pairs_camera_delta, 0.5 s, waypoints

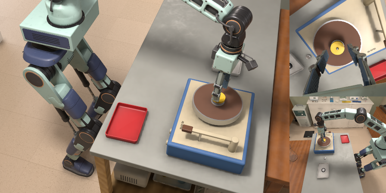R 259 -24 1184, -1 67 74, -52 63 -58, 62. Base. Camera 1822, 1 -66 -75

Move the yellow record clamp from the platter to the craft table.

position x=+0 y=+15 z=+18 rotation rx=+0.0 ry=-0.2 rz=+0.0 | base forward=+0 left=+0 turn_left=+0.0
